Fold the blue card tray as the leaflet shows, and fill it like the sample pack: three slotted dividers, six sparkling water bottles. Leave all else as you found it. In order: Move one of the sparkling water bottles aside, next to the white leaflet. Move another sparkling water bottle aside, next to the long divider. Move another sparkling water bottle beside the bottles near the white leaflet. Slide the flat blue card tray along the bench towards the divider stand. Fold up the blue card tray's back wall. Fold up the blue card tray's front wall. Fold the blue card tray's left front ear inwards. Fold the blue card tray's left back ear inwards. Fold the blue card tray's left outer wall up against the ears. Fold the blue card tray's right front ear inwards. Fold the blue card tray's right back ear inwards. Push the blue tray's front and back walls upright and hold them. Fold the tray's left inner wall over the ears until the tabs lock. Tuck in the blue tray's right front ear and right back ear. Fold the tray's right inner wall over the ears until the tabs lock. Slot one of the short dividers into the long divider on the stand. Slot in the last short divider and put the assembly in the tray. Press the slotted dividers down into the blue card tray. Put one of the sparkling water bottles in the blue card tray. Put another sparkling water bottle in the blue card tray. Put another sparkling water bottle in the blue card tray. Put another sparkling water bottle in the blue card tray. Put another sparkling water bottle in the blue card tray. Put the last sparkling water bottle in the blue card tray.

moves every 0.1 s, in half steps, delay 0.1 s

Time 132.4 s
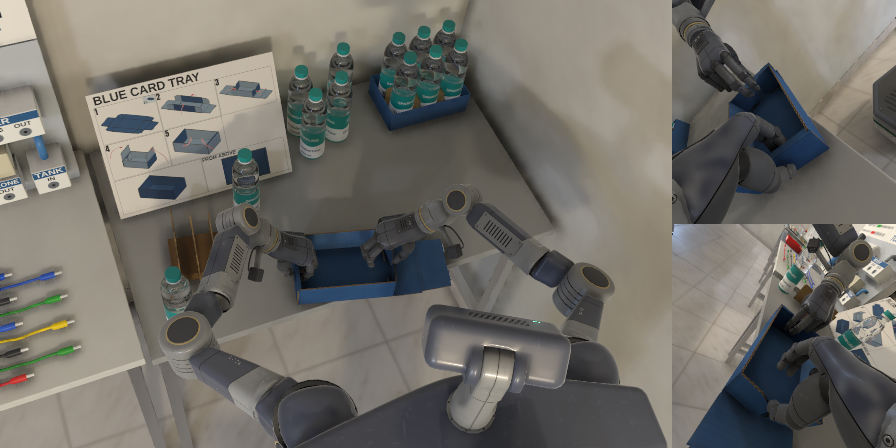C557 R552898478488599499402488487043t515519624i524577625m506577625r490540567l479539560e640849434 L504905472504600501400504492004t515464624i523444624m507445623r490456556l478459551e456843400

R495520496503500463500t501506500i500497500m500498500l500500499
R497520495505500465500t502515498i499493499m500494499r500500497l500500498
R498524494503500466500t503523496i499490499m500490498r500500497l500500497e451470525
R502528496502500472500i499491499m500491498r500500497e457478518
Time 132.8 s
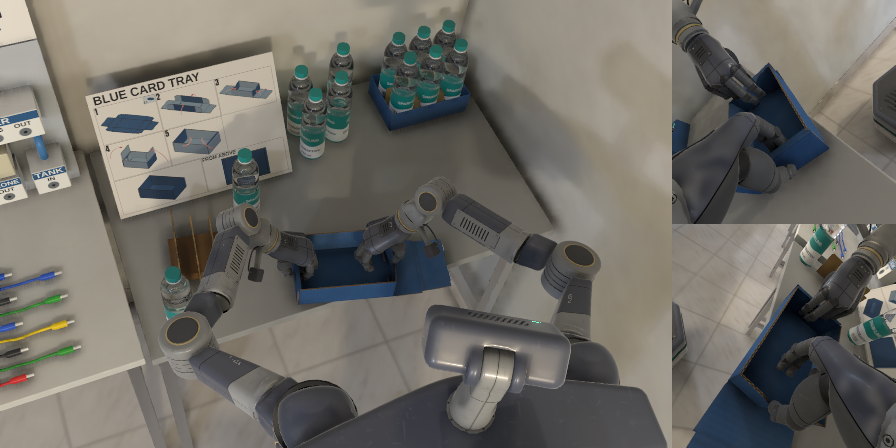C557 R551901478516599502402516487037t513522623i524574625m506575625r490540565l479539559e632841440 L504905472504600501400504492004t515464624i523445624m507445623r490456556l478459551e456843400

R509526496t506523493i499487497m500487496r500500497l501501497
R515524494498500501500t506521493i499486496m499487496r500500497
R519508499499500508500t503517493i499488497m499488497r500500497l501501498
R515502497498500511500t502511496i499491498m500492498r500500497l500500498 Lt503474489i498511496r500501500
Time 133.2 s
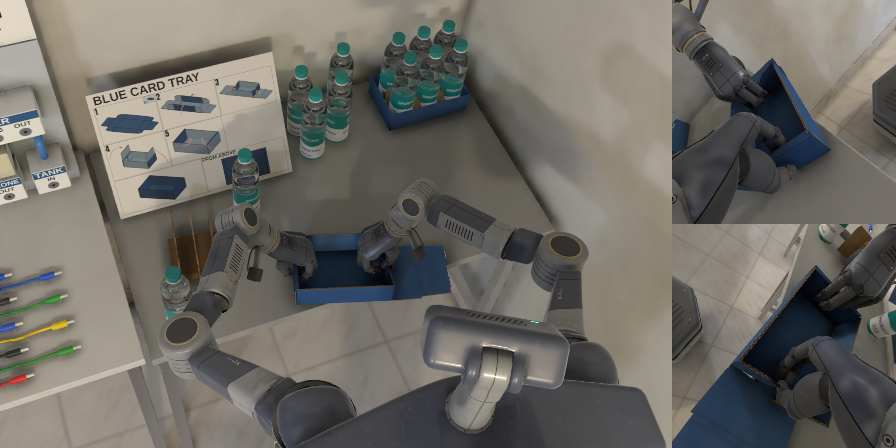C557 R553905478528596504405528488000t516549616i522559622m506559621r490540561l479540555e628838442 L503905472504600501400504492004t515464624i523446624m507445623r490456556l478459551e456843400

R512500499499500513500t501503500i499494499m500496500l500500498
R509498499499500516500t499484508i501504503m501505505r500500506l500499506
R506498498498500518500t499487508i501502503m501503505r500500507
R507496500497500520500t499491506i501500501m501501503
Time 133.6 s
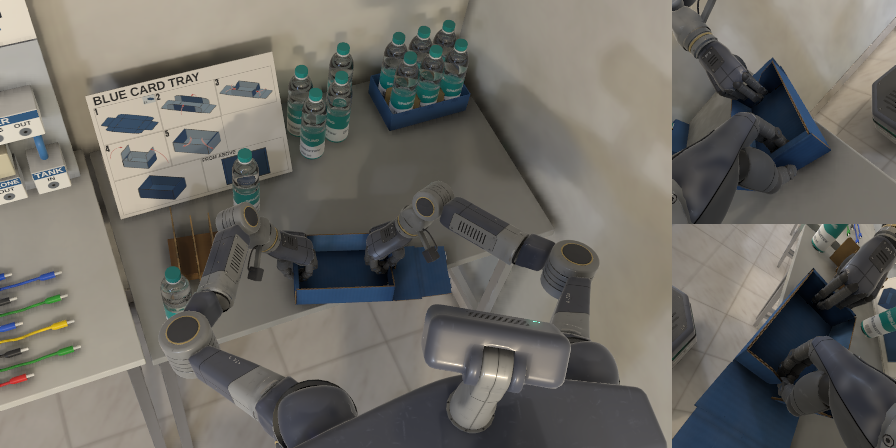C557 R555905478518598502403518487000t516549618i522559624m506556622r490540560l479540554e633842439 L504905472504600501400504492004t515464624i524446624m507445623r490456556l478459551e456843400

R506496498498500521500t500500502i501495500m500496501
R506496498498500521500t500504500i500494500m500495500
R506496498498500521500m500494500e517520483
R506498498498500518500i500494500m500495500
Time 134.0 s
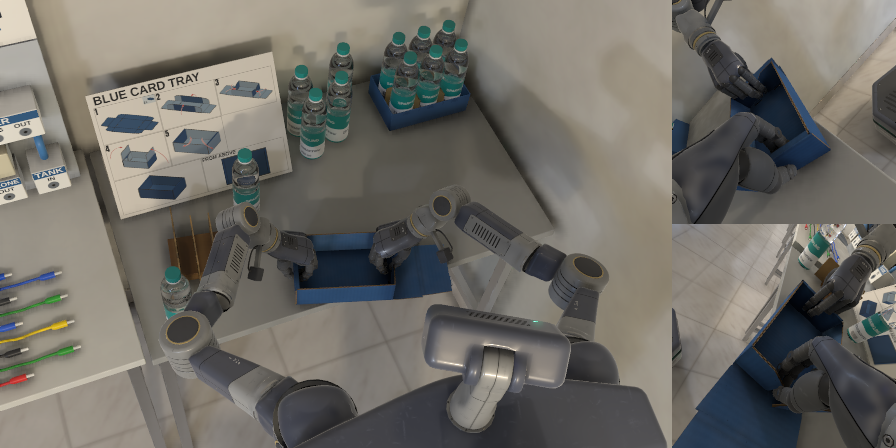C557 R555905478502600500401502487000t515541625i524556626m506555626r490540566l479539560e638848435 L504905472504600501400504492004t516464624i524446624m507445623r490457556l478459551e456843400

R504496499499500516500t501508497i499496498m499496498l500500499
R504496499498500514500t502512496i499495498m499495497r500500497l501500497
R503494498498500511500t501506499i500499499m500498499
R503496498499500508500t501504499m500498499r500500497l501500497
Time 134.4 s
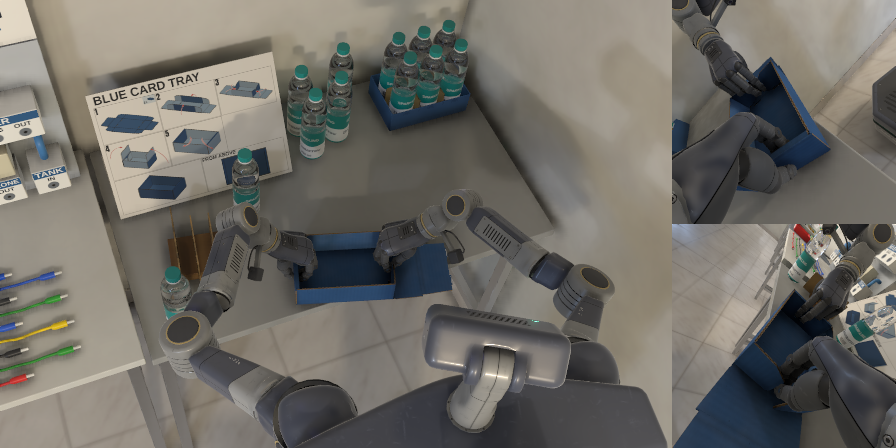C557 R556904479489599498401489487000t515544624i523552625m506552625r490540565l479539559e641852432 L504905472504600501400504492004t516464624i524446624m507445623r490457555l478459551e456843400

R503496498500500510500r500500497l500500498
R504494499499502513500r500501498l500501498
R503494498499500513500
R503496498498500511500
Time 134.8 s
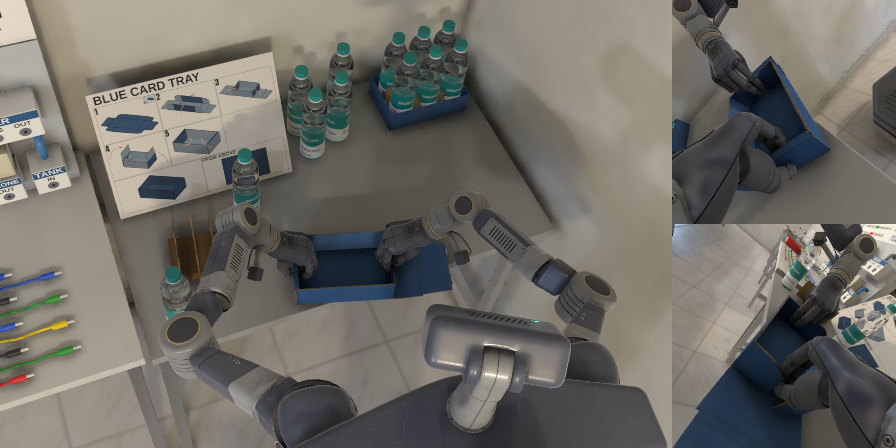C557 R556903479481598497403481488000t515544624i524552625m506552625r490540561l479539555e642855430 L504905472504600501400504492004t516464624i524446624m507445623r490457555l478459551e456843400

hold
R502498499500500503500
hold
hold
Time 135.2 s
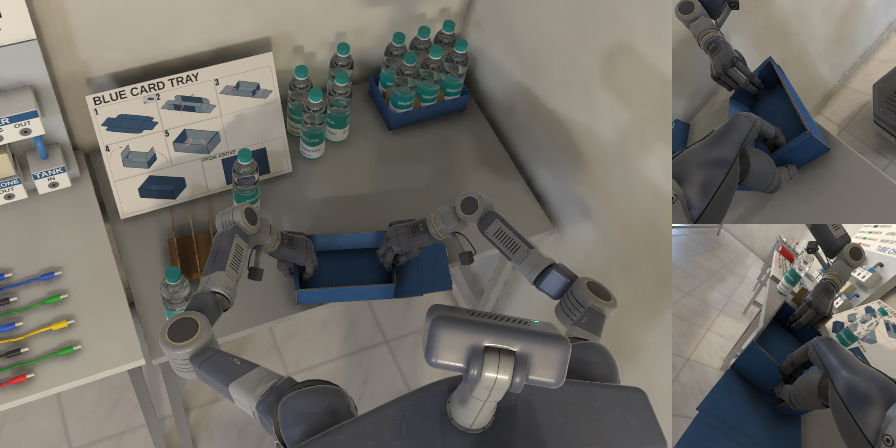C557 R556903479476597497404475488000t515544624i524552625m506552625r490541561l479540555e643857428 L504905472504600501400504492004t516464624i524446624m507445623r490457555l478459551e456843400

R494502492502502489500
R491504487502506479500
R488504484502508474500e499468520
R491506484503506476500e496466522
